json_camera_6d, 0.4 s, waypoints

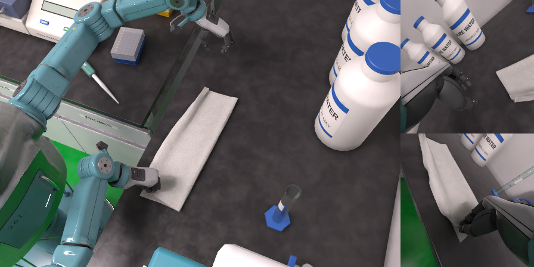R -152 155 1067, -1 47 88, 100 -7 5, 0, tips 15 38 125, 20 50 125, 4 47 125. L 51 -268 1143, 4 46 89, -99 -10 9, 30, tips 15 -24 124, 21 -70 125, 4 -69 125. Camera 1037, -4 -46 -89
{"right": {"position": [-0.152, 0.155, 1.067], "rotation": [-0.080, -0.882, 0.465, 0.997, -0.066, 0.046], "gripper": 0.000, "thumb": [0.015, 0.038, 0.125], "index": [0.020, 0.050, 0.125], "middle": [0.004, 0.047, 0.125]}, "left": {"position": [0.051, -0.268, 1.143], "rotation": [-0.132, 0.882, -0.452, -0.991, -0.101, 0.092], "gripper": 0.030, "thumb": [0.015, -0.024, 0.124], "index": [0.021, -0.070, 0.125], "middle": [0.004, -0.069, 0.125]}}

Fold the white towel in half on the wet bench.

{"right": {"position": [-0.153, 0.154, 1.068], "rotation": [-0.129, -0.879, 0.460, 0.991, -0.105, 0.077], "gripper": 0.000, "thumb": [0.017, 0.054, 0.119], "index": [0.020, 0.040, 0.121], "middle": [0.005, 0.045, 0.124]}, "left": {"position": [0.050, -0.268, 1.143], "rotation": [-0.132, 0.882, -0.452, -0.991, -0.101, 0.093], "gripper": 0.030, "thumb": [0.015, -0.024, 0.124], "index": [0.021, -0.070, 0.125], "middle": [0.004, -0.069, 0.125]}}
